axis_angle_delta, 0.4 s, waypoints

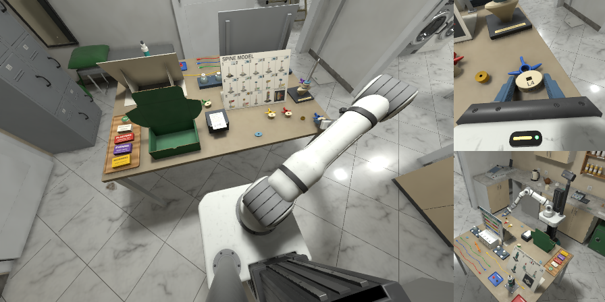R 480 -568 17, 80 -19 -56, -24 -97 0, 57. Base. Head -13 59. Camera -10 135 717, 50 -11 -86, -22 -98 0

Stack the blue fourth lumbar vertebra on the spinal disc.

position: 0.0 0.0 0.0; rotation: 0.49 0.29 -0.82 0.1; gripper: 3.7
